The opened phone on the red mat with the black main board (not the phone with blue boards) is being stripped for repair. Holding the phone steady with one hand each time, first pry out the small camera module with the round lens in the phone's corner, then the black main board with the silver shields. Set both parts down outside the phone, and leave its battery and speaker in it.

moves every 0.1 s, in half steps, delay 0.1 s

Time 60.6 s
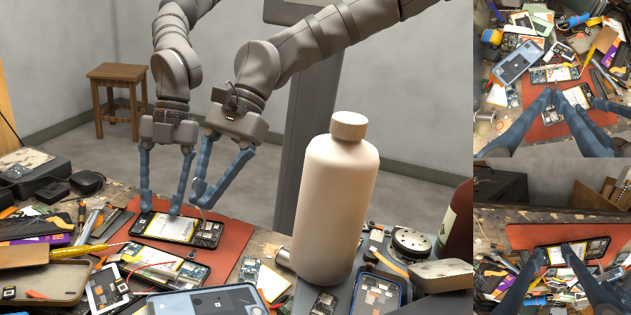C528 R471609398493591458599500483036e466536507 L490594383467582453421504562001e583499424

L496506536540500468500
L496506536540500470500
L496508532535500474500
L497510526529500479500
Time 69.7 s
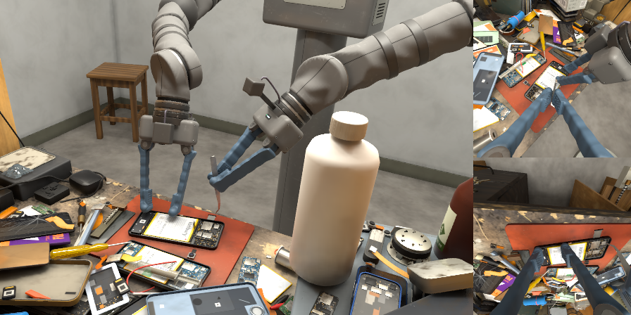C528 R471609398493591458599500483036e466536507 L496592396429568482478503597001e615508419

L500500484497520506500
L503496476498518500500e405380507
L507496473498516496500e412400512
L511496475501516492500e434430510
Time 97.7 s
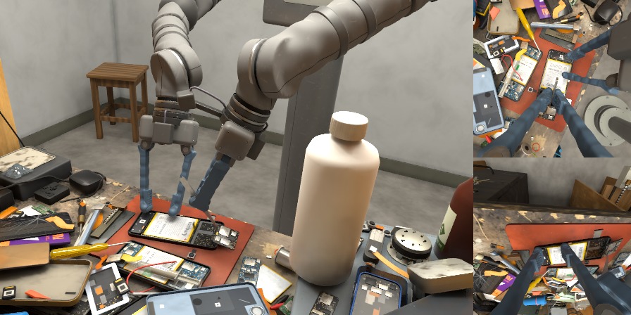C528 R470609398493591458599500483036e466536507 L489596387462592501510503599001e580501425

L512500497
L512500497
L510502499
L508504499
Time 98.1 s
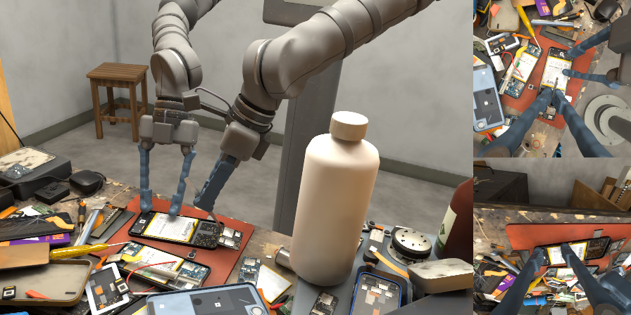C528 R470609398493591458599500483036e466536507 L491596387462592501510503599001e582501424

L504506500
hold
hold
hold
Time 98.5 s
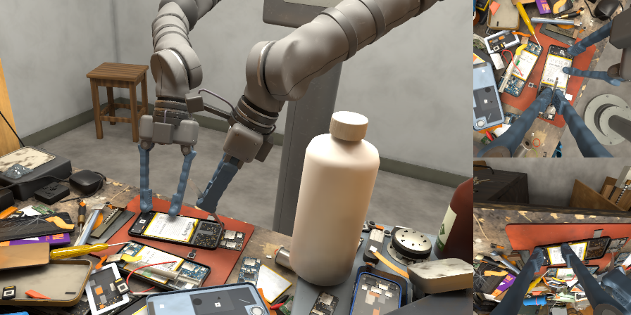C528 R470609398493591458599500483036e466536507 L492597387462592501510503599001e582501424

hold
L502500500502500502500
L504500502502500504500
L504502502501500506500
L504502502
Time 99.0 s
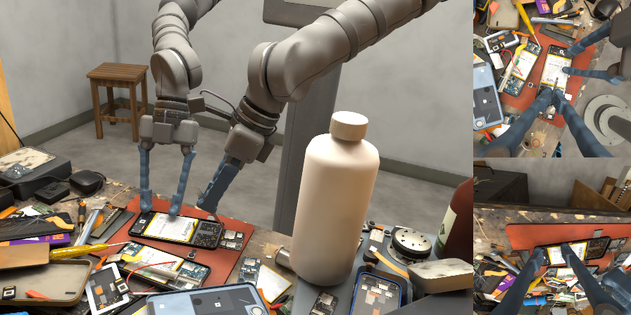C528 R470609398493591458599500483036e466536507 L492597387460592501510503600001e584501424

L504504502
L504504502500500502500
L504504500
L506502499
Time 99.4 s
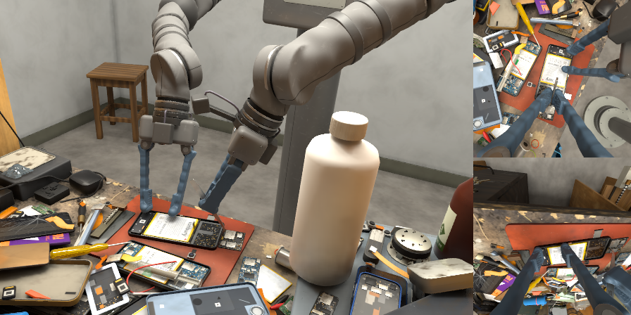C528 R470609398493591458599500483036e466536507 L493598388459591501509503599001e585501423

L508502497
L510502497
L510502497
L510502497
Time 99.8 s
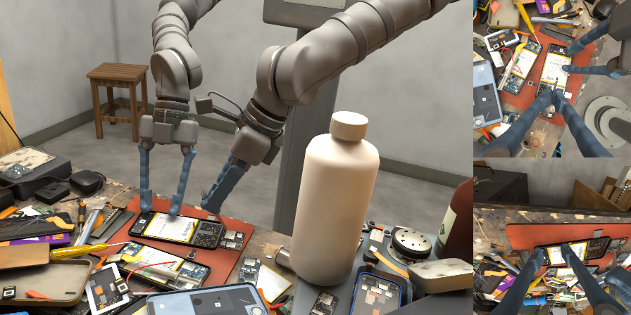C528 R470609398493591458599500483036e466536507 L494598387459591501509503600001e586501423

hold
hold
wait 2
L500496498
L496492496
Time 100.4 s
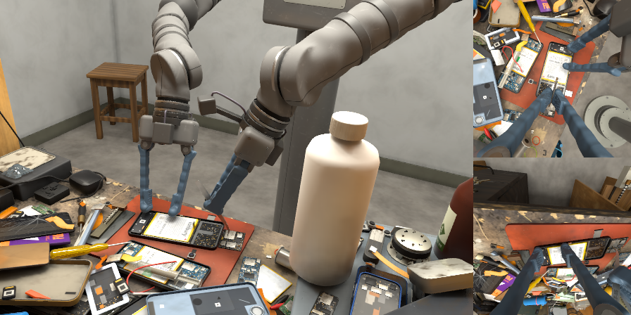C528 R470609398493591458599500483036e466536507 L495598387459591501509503600001e587501423

L492490485
L487492476
L484496468
L484500464
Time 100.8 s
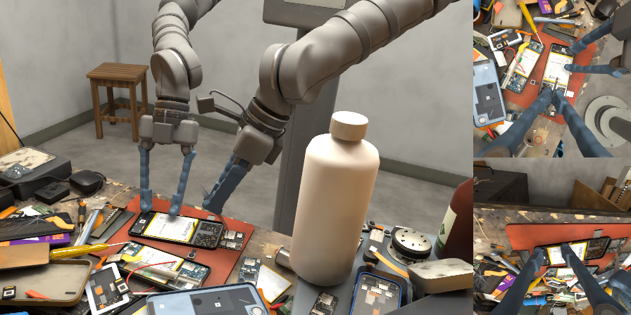C528 R470609398493591458599500483036e466536507 L494596385459591501510503599001e585502423

L486502468
L489506477
L493510487
L498510496
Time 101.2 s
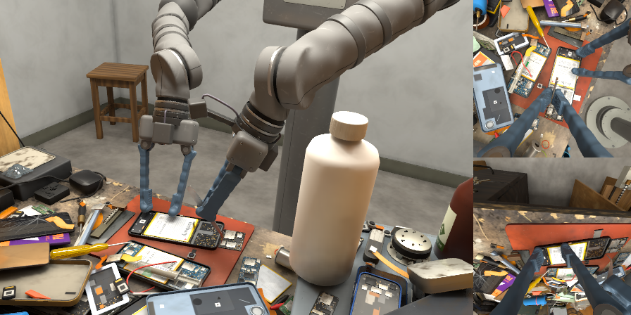C528 R470609398493591458599500483036e466536507 L492597380459591501510503600001e581506425

L504508504
L507504509
L507502509
L507500511
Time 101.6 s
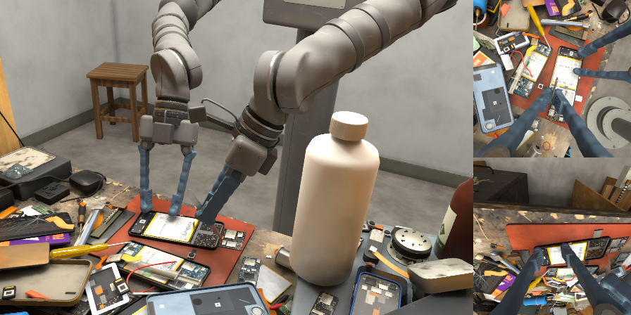C528 R470609398493591458599500483036e466536507 L492598380459591501509503600001e582506424

L509500511
L509500511
L509500511
L507500511
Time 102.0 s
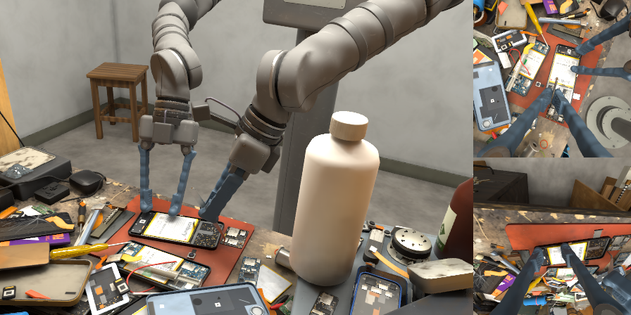C528 R470609398493591458599500483036e466536507 L494598382459591501509503600001e584504424

L505500509
hold
L502500502
hold
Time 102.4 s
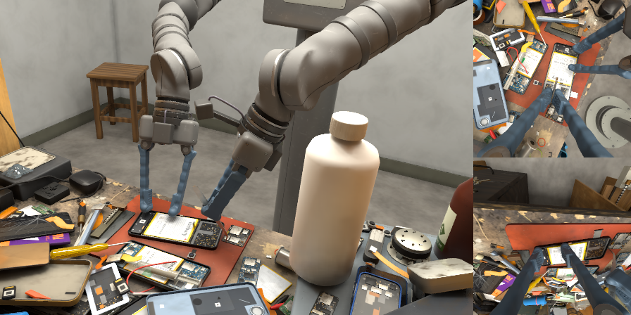C528 R470609398493591458599500483036e466536507 L494598384459591501509503600001e585503423

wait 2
L500490498
L498482498
L498478502500494502500
L497482510500488502500
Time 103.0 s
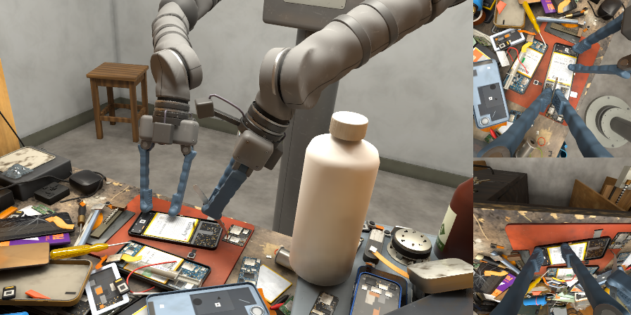C528 R470609398493591458599500483036e466536507 L494597383459591501509503600001e586502423

L496490520500474504500
L495494530499464506500e521462494
L492498537499456510500e519456496
L493498541499452512500e514458498
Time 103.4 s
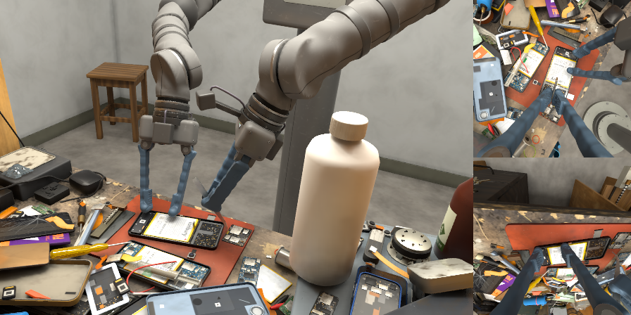C528 R470609398493591458599500483036e466536507 L494595386457590495496504600001e588497422

L493498543499450512500e504458500
L493498545499450510500e500468502
L491498545499450510500e498484502
L491498543499450510500e502506498
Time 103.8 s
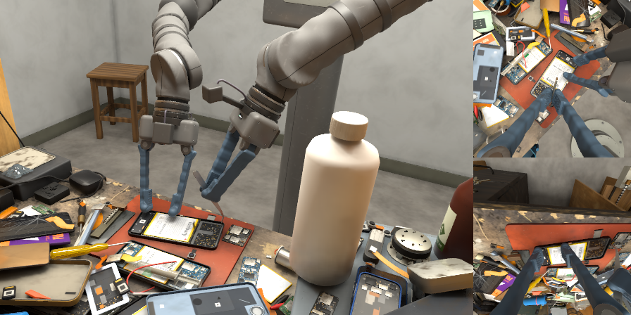C528 R470609398493591458599500483036e466536507 L493595393455588482470504595001e589491422

L492500535499454510500e506524497
L493502527497458510500e507536495
L492506519497466508500
L492512513497474506500
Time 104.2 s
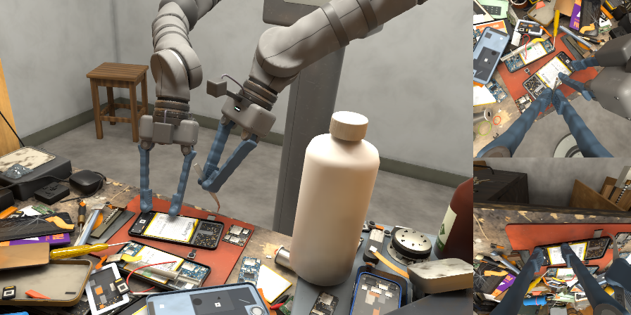C528 R470609398493591458599500483036e466536507 L492595398457586471450503586001e590494422

L491512505498484504500
L494512499498490504500
L495508491
L495504487
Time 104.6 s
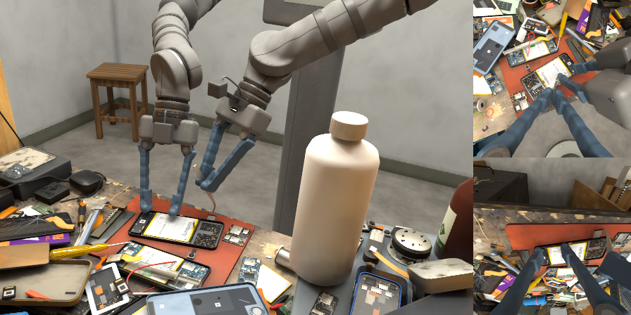C528 R470609398493591458599500483036e466536507 L490597400458584465440503580001e588498422

L496502485
L496500483
L498500484
L498500484
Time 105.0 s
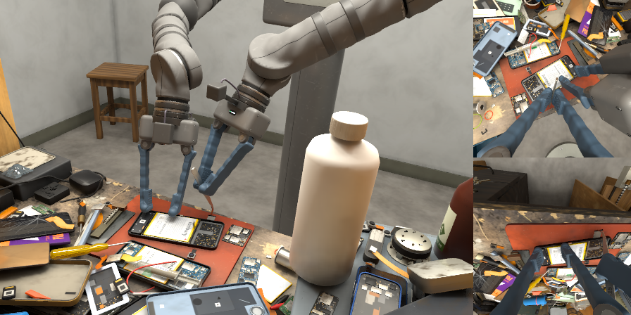C528 R470609398493591458599500483036e466536507 L490597397458584465439503579001e588498422

L498500484
L496500481
L496500483
L496500483
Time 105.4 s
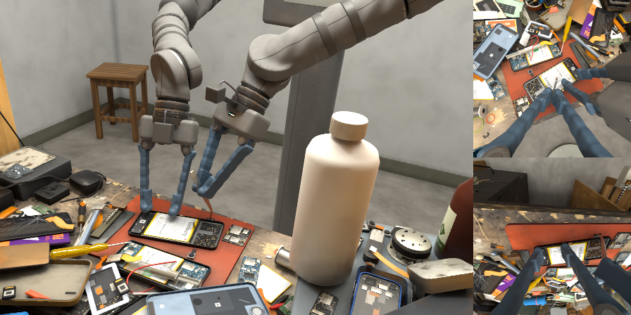C528 R470609398493591458599500483036e466536507 L489597395458584465439503579001e588499422

hold
hold
hold
hold
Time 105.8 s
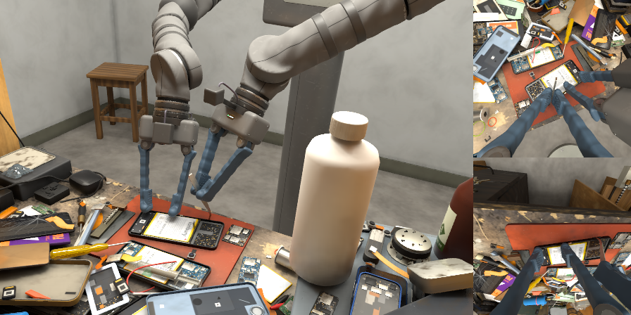C528 R470609398493591458599500483036e466536507 L489597393458584465439503579001e588499422

R497490506e487490505 L506496503497500506500
R497474510 L511490509495502511500
R494458517502498496500 L516484516492504517500
R495446526507494493497 L516480522490506519500
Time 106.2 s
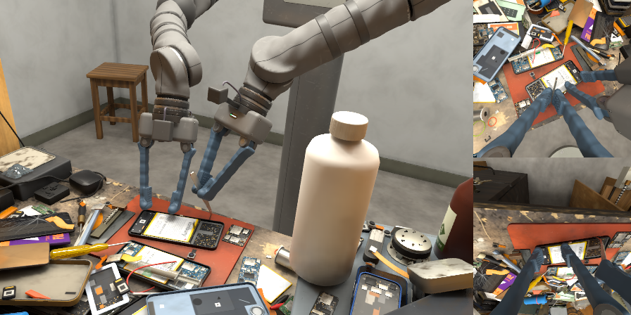C528 R470606399493591458599500483036e463534508 L490596394454581463440502580001e591500421

R494436538514490484497 L509478529487512511500e533496494
R492422551519484476500 L502478534480518500500e504480500
R493412562524480469500 L493478539475522487500
R492406568526478463500 L487478545470526480500
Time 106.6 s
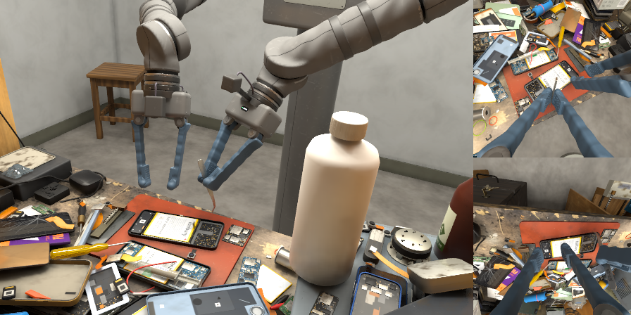C528 R469597404502593464599493488034e458531510 L491593398449576460445506583001e595499421

R494402570528476463500 L484478547469526476500
R494400572529476461497 L484476547467528476500
R494400572528476463500 L484476547467528476500
R492400572529476461500 L484476549467528476500
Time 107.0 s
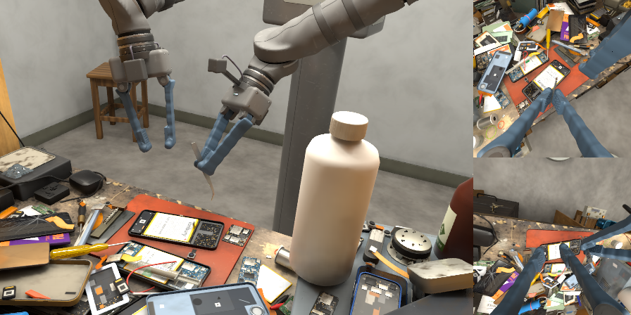C528 R468580417527595482596473498030e452522512 L489589406452575454461529587001e586491423

R492400572528476463500 L484474549467528476500
R492400572529476461497 L484476549467528474500e429444538
R494402570528476463500 L484476547467528474500e426444544
R496408566528478465500 L484474547467528474500
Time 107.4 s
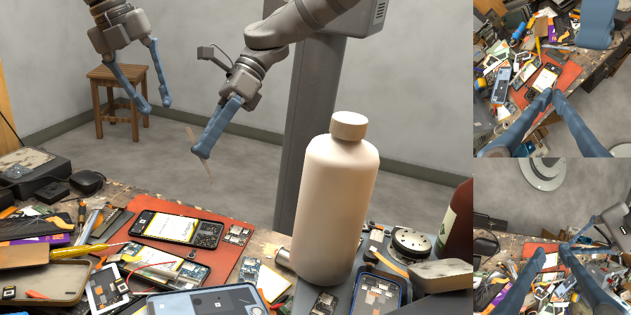C528 R466565428546589500589454504027e452513509 L486585414455572448480549585001e575483428

R500430554524480471500 L484474547467528476500
R507454541519484478500 L484474549467528476500
R513482526512490485500 L482476548467528476500
R520500514 L484476549467526476500
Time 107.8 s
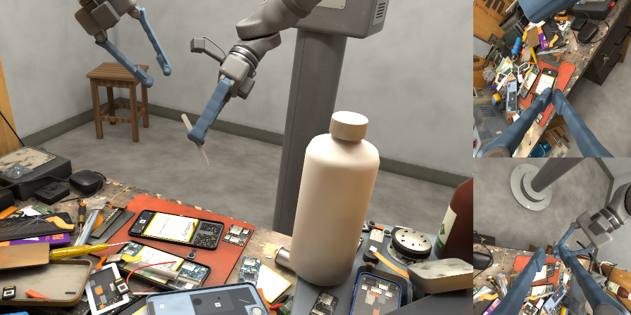C528 R466556435557581514581442507027e457507505 L483581421455568442500565576001e565475436

R521512509 L484476549467526476500
R522518505 L484474547467526476500
R522520503 L484474547467528474500
R522520501 L482474548467528474500
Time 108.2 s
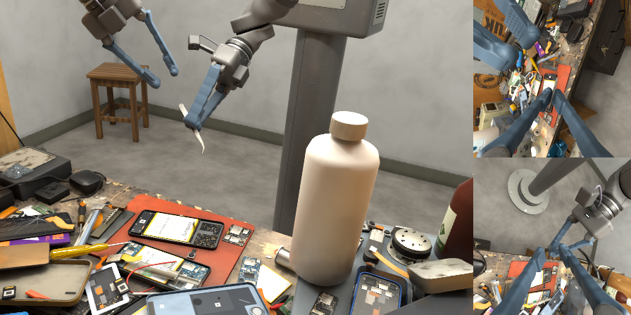C528 R470558436558580516580441506027e455510506 L481577429455563437519576562001e555469446

R522520501 L482474548467528474500
R522520501 L482476548467528476500e457482557
R520522500 L482476548467528476500e467490544
R520522500 L482476548467528476500e472498535
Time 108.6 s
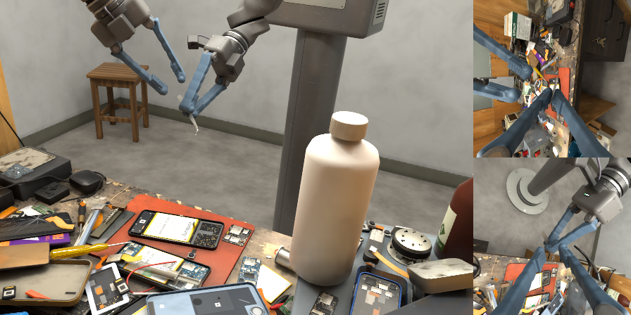C528 R473561436558580516580441506027e455513507 L478573436454558433539581543001e547466456

R520522500 L482474548467528476500e474498535
R518520500 L484476547468526478500e476498533
R514514500 L485480541474522481500e481498526
L488484531480518486500e486500518
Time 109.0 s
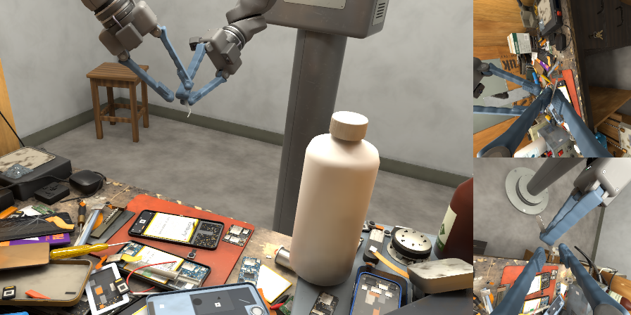C528 R476564436558580516580441506027e454516508 L475569443451552430554581523001e544465461

L494490519
hold
hold
hold
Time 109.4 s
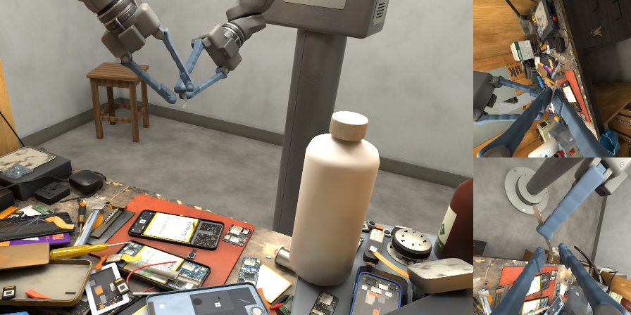C528 R477564436558580515580440506027e454516508 L475568446449550430558580516001e543465462

hold
R506510501500500500496
R512520503500500500493
R516528504
R515528506
R512520503
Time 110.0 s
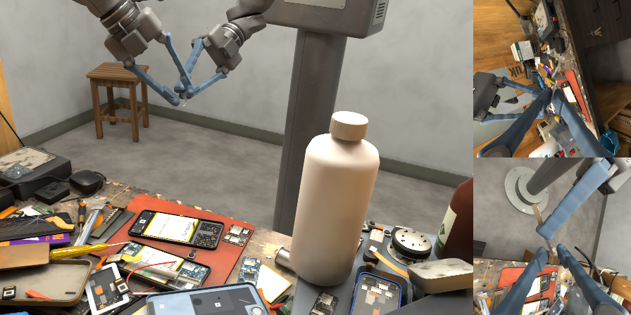C528 R478567437558580516580441506020e454519509 L475568446449550430558580516001e543465462

hold
hold
R502502500500500500480
hold
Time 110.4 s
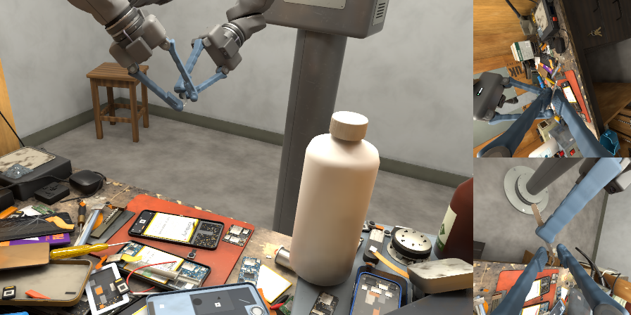C528 R479569437558580515580441506020e454520510 L475568446449550430558580516001e543465462

hold
hold
hold
hold
hold
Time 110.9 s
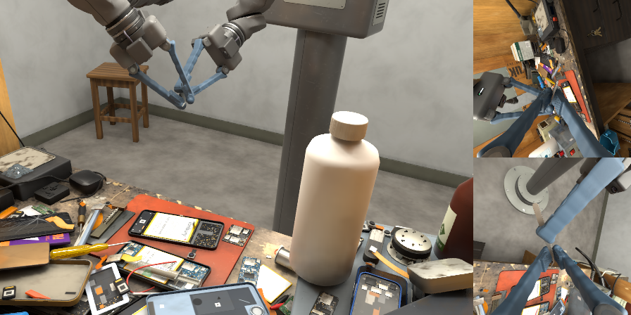C528 R479570437558580515580441507002e454520510 L475568446449550430558580516001e543465462

hold
L498502500498500500519
hold
hold
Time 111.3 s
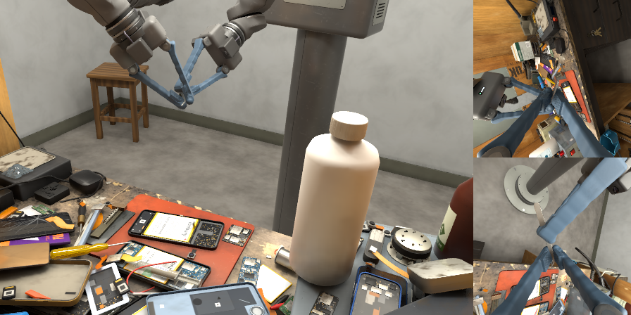C528 R479570437558580515580441507001e454520510 L475568446449550430558580516001e543465462

hold
hold
L500502498
hold
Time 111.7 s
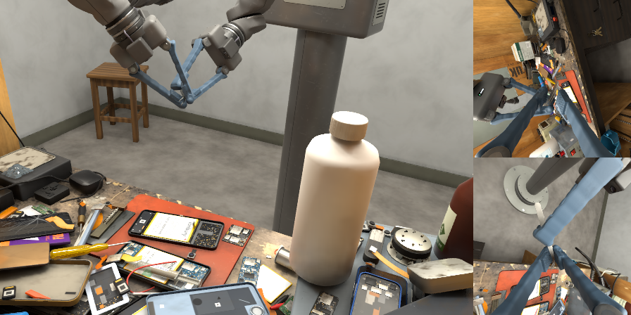C528 R479569437558580515580441506000e454520510 L474568446449550430558580515020e542465462

hold
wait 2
L511490513500500500509
L519480526500500500519
L530472538
